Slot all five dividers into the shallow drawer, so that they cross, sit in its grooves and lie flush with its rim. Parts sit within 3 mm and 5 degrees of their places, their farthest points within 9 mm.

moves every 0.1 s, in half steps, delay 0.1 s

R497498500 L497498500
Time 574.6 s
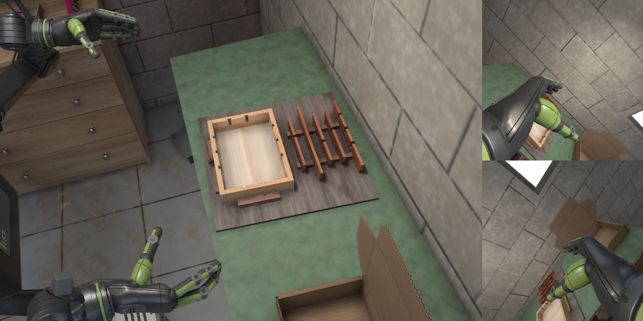C552 R458669331548512587585519450096t515488623i521606624m504606625r487607622l472604602e399722262 L417639440582515445445499417096t515512623i521394624m504394625r487393622l472396602e337686491

hold
Ri501500500r500489501l500498501
Ri502500500m501500500r500458494l502476507
Rm502500500r502436467l506446496
Rm502500500r503447447l507438468
Ri501500500r502475452l504460454
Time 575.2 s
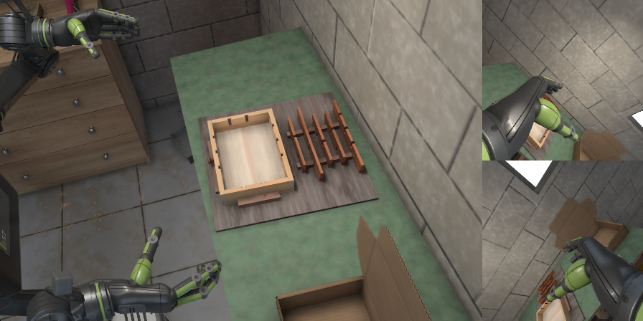C552 R457669331548512587585519450096t515488623i523605624m505606625r488565615l474579609e399721262 L417639441582515445445499417096t515512623i521394624m504394625r487393622l472396602e337686491

hold
Rl501500485
Rr500500498l501500497
Rl501500498
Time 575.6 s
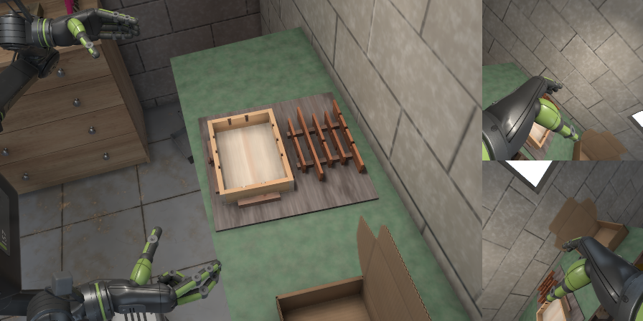C552 R457669331548512587585519450096t515488623i524605624m506606625r490540567l478539564e399721262 L417639441582515445445499417096t515512623i521394624m504394625r487393622l472396602e337686491

Li501500500r500511501l500502501
Rr500500499l500500498 Li502500500m501500500r500542494l502524507
Rl500500498 Lm502500500r502564467l506554496
Li502500500r503553448l507562468
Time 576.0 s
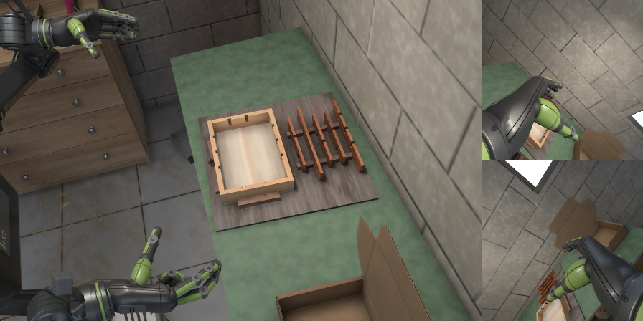C552 R457669331548512587585519450096t515488623i524605624m506606625r490540566l479539561e399721262 L417639441582515445445499417096t515512623i522395624m504394625r487420621l473409608e337686491

Lr502525452l504540454
hold
Ll501500485
Rt500501500i500499500m500499500 Lt500499500i500501500m500501500r500500497l501500494
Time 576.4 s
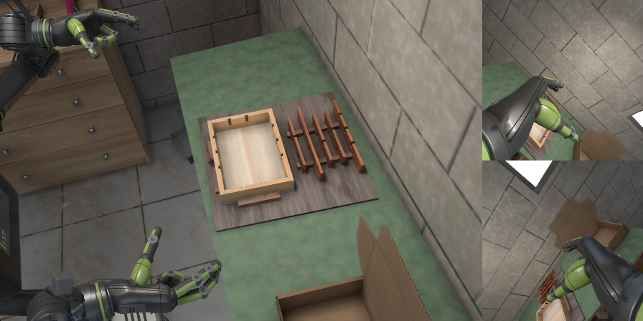C552 R457669331548512587585519450096t515488623i524605624m506606625r490540566l478539560e399721262 L417639441582515445445499417096t515512623i524395624m506394625r490460568l478461564e337686491

R505506506496496498500t500512501i500485501m500488500 L509510498504504502500t500488501i500515501m500512500l501500496
R515518516487488498500 L524528494514512506500
R525532531478478496500t500514501i500487500m500488500 L543552491522522510500t500485501i500513500m500512500
R534546544471470494500t500511500i500489500m500488500 L560576489528530513500t500487500i500511500m500512500
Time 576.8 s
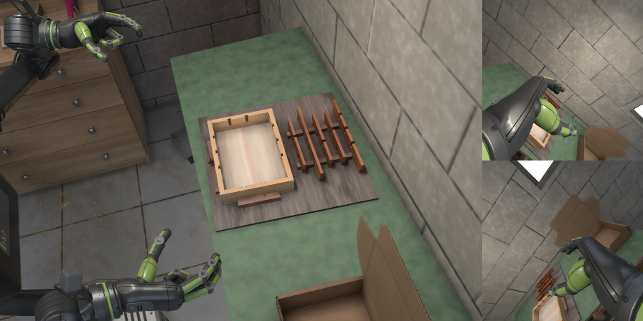C552 R460672334543517589588515455080t515498624i524592625m506596625r490540566l478539560e398722262 L420643440578522442440503420080t515501624i524408625m506404625r490460566l479461560e337687491

R536556556467464490500t500512500i500488500m500488500 L567592491532532512500t500487500i500512500m500512500
R535558560468462485500t500513500i500488500m500488500 L561598494531532507500t500487500i500512500m500512500
R529558563471462483500t500512500i500488500m500488500 L554602497530530503500t500488500i500512500m500512500
R523556565473462479500t500511500i500488500m500488500 L547604501528528499500t500490500i500512500m500512500
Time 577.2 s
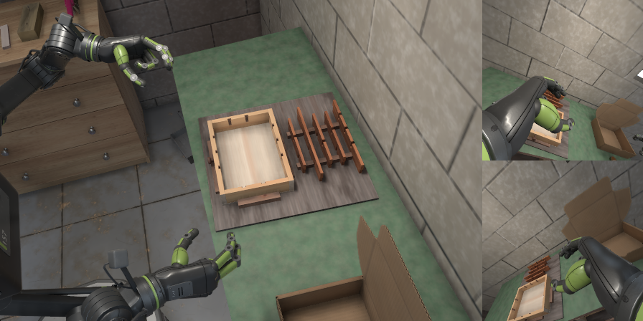C552 R467685346521536591598499478052t515513624i524578625m506582625r490540566l478539560e399720262 L434664438561541432422513439051t515486624i524422625m506418625r490460566l479461560e337695490

R520556568473462476500t500509500i500495500m500488500 L542606505526526496500t500491500i500505500m500512500
R519558572476462473500t500509500i500495500m500495500 L539608508524522494500t500493500i500505500m500505500e489530494
R514556576479462470500t500503500m500495500 L532610512525518492500t500497500m500505500
R510556580481464469500t500503500 L526612514523514490500t500497500
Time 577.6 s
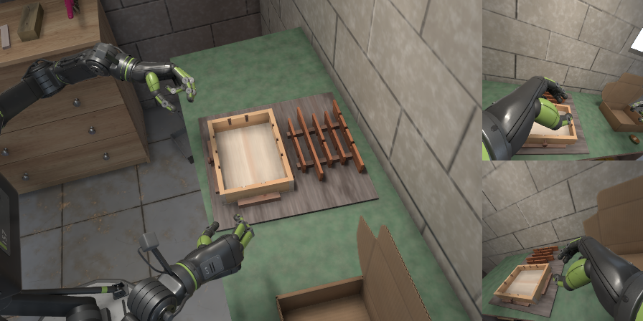C552 R471698361503551586597479509031t515524625i524569625m506570625r490540566l478539560e404721267 L443688439550553431413526458030t515476624i524431625m506430625r490460566l479461560e335703488

R506546570486470472500t500503499i500498499m500496499l501500499 L518594514520510490500t500495499i499504499m500505499l500500499
R503536554490478477500t501510498i500495499m500494498r500501498l501500497 L511572512515506492500t500499500i500501500m500501500l501500500
R501518531492488485500t500501500i501500500m501500500r500501500l501500500 L504540507509502495500l501500500
R498508513i500501501m500502501r500500501 L501516501t500501500
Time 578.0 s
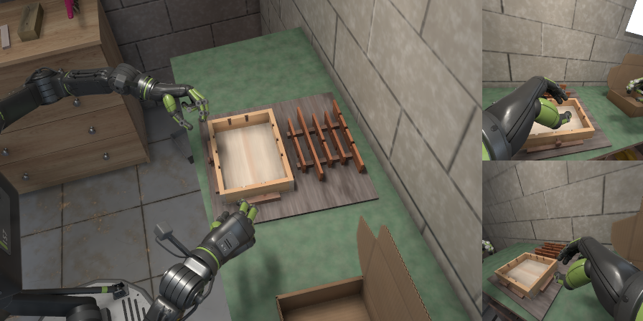C552 R472708375496559581588464531020t516530623i524565625m506565624r490540565l479539559e409723276 L447708443549559435413536467024t515473624i523434625m506434625r490460566l479461559e333709487

R497500503500498497500m500503501l500500501 L500502500503500500500i500499500
hold
hold
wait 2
L497496497
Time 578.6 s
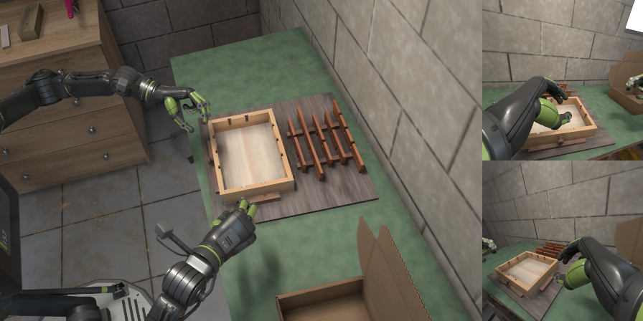C552 R472709376496560580587462532026t515526624i524567626m506567625r490540566l479539560e409723277 L448709443549560436413537468026t515473624i524433625m506433625r490460566l479461560e333710486

R496494498 L496494498
L496494498
hold
hold
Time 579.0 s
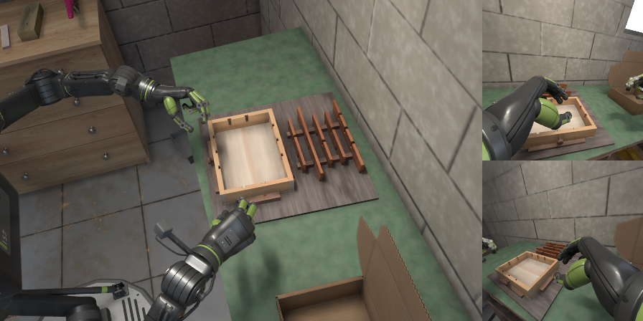C552 R472708376496560580587462532026t515526624i524567626m506567625r490540566l479539560e409723277 L447708443549560436413537468026t515473624i524433625m506433625r490460566l479461560e333710486

hold
R499492499 L499492499
R499480499e501480499 L499478499e501478501
R499462499e501462499 L499462499e501462501
R499448499e503454500 L497448500e501454501
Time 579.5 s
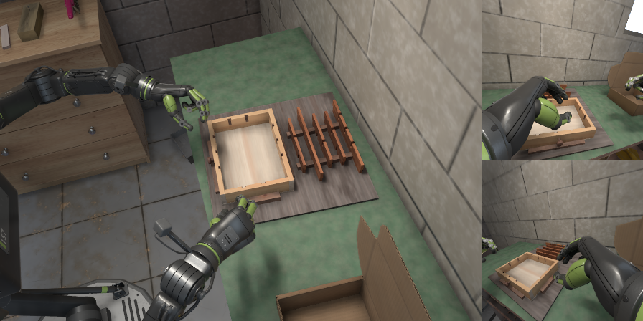C552 R472705376496560580587462532026t515526624i524567626m506567625r490540566l479539560e410722277 L448705443549560436413537468026t515473624i524433625m506433625r490460566l479461560e333708487

R497450500e503458503 L497450500e503458500
R497456500e501460501 L497454500e501460499
R497458500e500460500 L499458499e501460499
R496460498e500460500 L497460497e501460499
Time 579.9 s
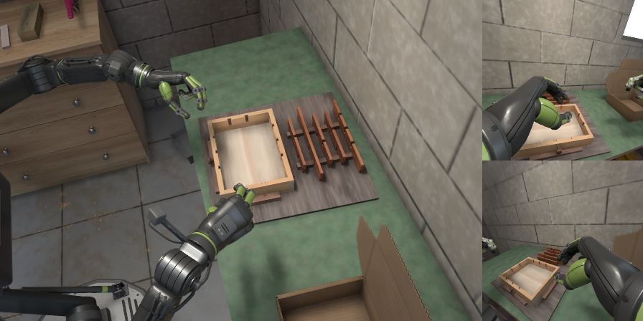C552 R472695376496560580587462532026t515526624i524567626m506567625r490540566l479539560e410712277 L447695443549560436413537468026t515473624i524433625m506433625r490460566l479461560e333698487

R496466498e497464500 L499466499e499464499
R499482499e496476501 L497482500e499476499
Le499490499
hold
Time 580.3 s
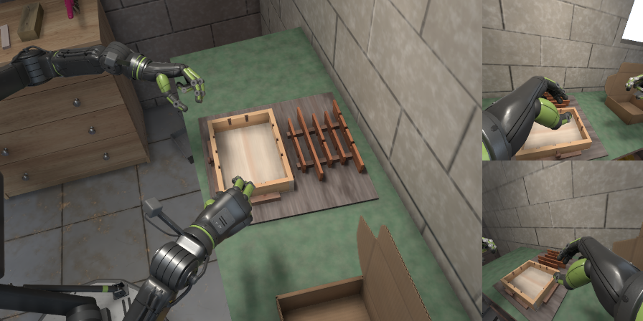C552 R472690376496560580587462532026t515526624i524567626m506567625r490540566l479539560e409704276 L447690443549560436413537468026t515473624i524433625m506433625r490460566l479461560e333691487

hold
hold
hold
B504503498
B512508495
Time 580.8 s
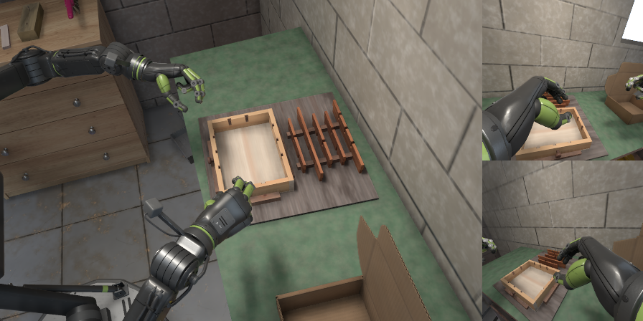C552 R472690376496560580587462532026t515526624i524567626m506567625r490540566l479539560e409704276 L447690443549560436413537468026t515473624i524433625m506433625r490460566l479461560e332690487

B523514491
B532520487
B540525483
R502500506 B547529480
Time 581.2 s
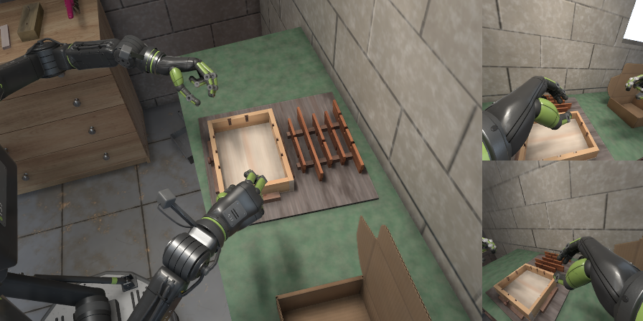C552 R480690381499560580588462529026t515526624i524567626m506567625r490540566l479539560e414704283 L457690448547560435412537471026t515473624i524433625m506433625r490460566l479461560e342691494

B552531479
B553533478
B553532478
B551531479
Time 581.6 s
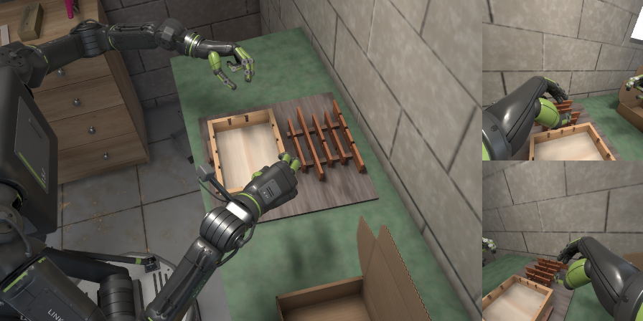C552 R498690392504560580590462523026t515526624i524567626m506567625r490540566l479539560e424704297 L480690461542560432410537477026t515473624i524433625m506433625r490460566l479461560e366691513

B546528481
L496496496 B539524484
B531519487
B522514491
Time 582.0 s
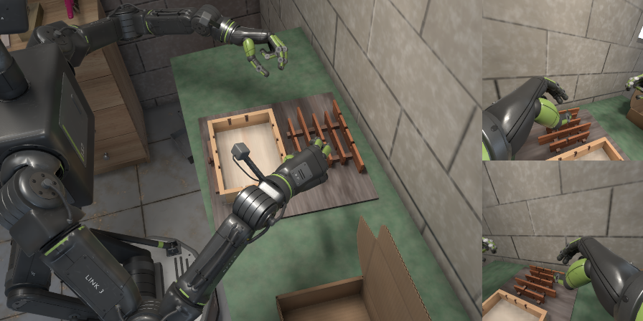C552 R514690400508560580591463519026t515526624i524567626m506567625r490540566l479539560e435704309 L500690470538560430409537482026t515473624i524433625m506433625r490460566l479461560e390690529

B512508494
hold
hold
hold
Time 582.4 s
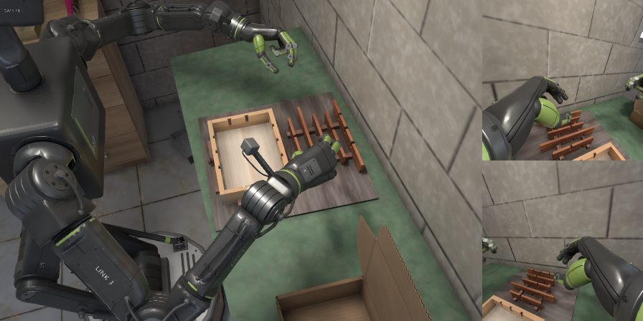C552 R517690401510560580591462517026t515526624i524567626m506567625r490540566l479539560e439704313 L504690471537560429409537483026t515473624i524433625m506433625r490460566l479461560e398690534

hold
hold
hold
hold
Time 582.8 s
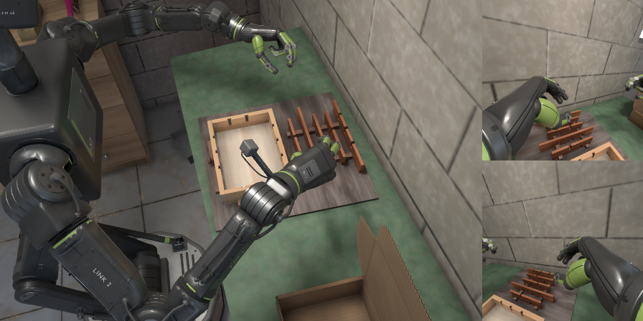C552 R517690401510560580591462517026t515526624i524567626m506567625r490540566l479539560e439704313 L504690471537560429409537483026t515473624i524433625m506433625r490460566l479461560e398691533

hold
hold
hold
R513514515492504500500 L515514502508496500500
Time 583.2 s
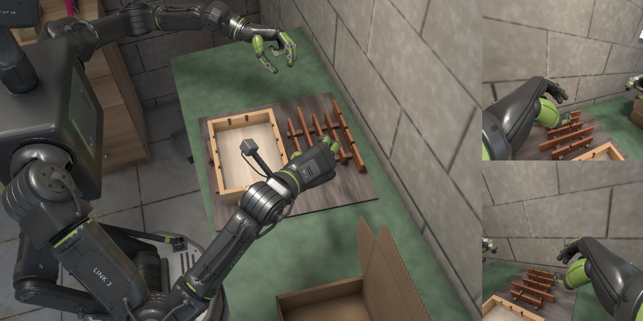C552 R517690401510560580591462517026t515526624i524567626m506567625r490540566l479539560e439704313 L504690471538560429409537483026t515473624i524433625m506433625r490460566l479461560e398690533

R529532533482508498500 L535532509518492502500
R541548549473510494500 L553548514527488506500
R549558558468514494500 L563560516532486506500
R553562563465516494500 L567564515535484506500
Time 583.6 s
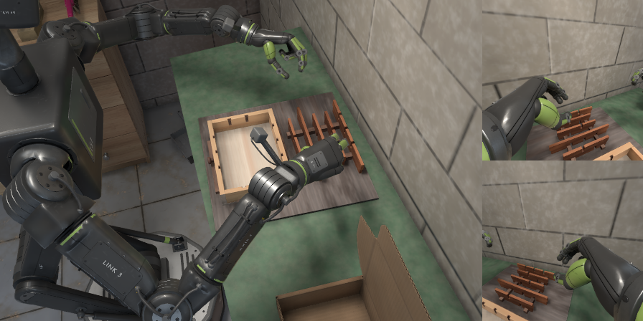C552 R525698408516570569591463517026t515526624i524567626m506567625r490540566l479539560e444705321 L513698474540571441409537482026t515473624i524433625m506433625r490460566l479461560e403692530

R554564564465516494500 L568566517536484508500
R556564563464516492500 L568564517538484506500
R556564563464516492500 L567566515537484505500
R553564563465516494500 L566566514535484506500
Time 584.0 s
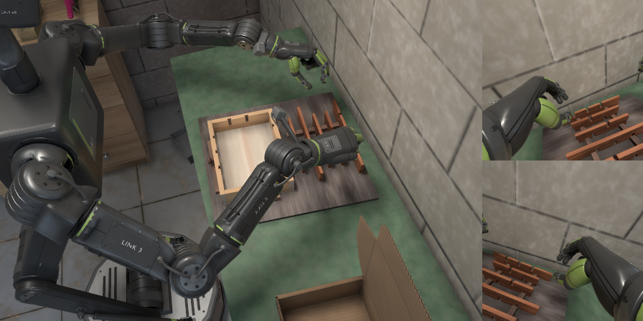C552 R538714422526585546591463516026t515526624i524567626m506567625r490540566l479539560e452706340 L529714479541585467409536482026t515473624i524433625m506433625r490460566l479461560e416695521

R552564558468516494500 L560562513532484506500
R543562548471514494500 L549560510528486504500
R532558536478510496500 L536558508521490503500
R519550521486506496500 L521548503514494501500
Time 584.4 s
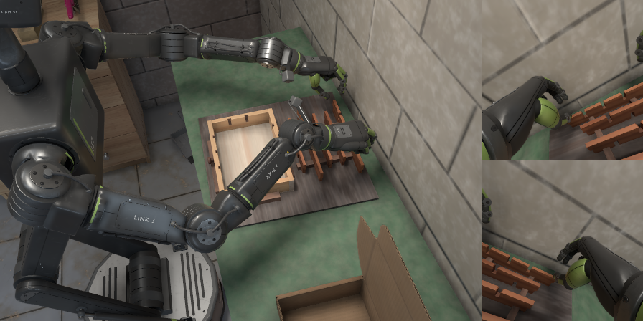C552 R549728433532592523592464515026t515526624i524567626m506567625r490540566l479539560e457703361 L541729483538592490409536480026t515473624i524433625m506433625r490460566l479461560e427696508

R507540507 L508538500
R500524500499502499500 L501520499
R499510499 L499506499
hold
